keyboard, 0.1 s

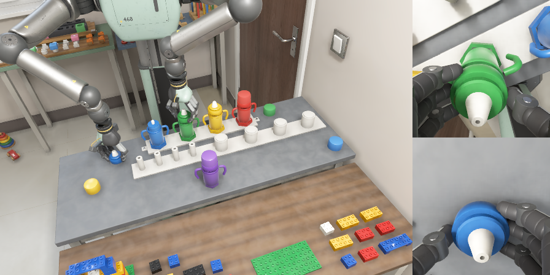R -439 913 902, 0 100 0, -91 0 40, 50, tips 0 -35 144, 23 24 146, 0 33 147, -23 24 146. L -151 807 1010, 1 100 1, -97 1 22, 52, tips 0 33 144, 23 -27 145, 0 -36 146, -23 -28 146. Base. Camera 933, -5 68 73, 100 7 0

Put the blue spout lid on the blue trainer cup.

R> x15 L> e12 x15 thumb 0 2 1 index 0 -1 1 middle 0 -1 1 ring 0 -1 1
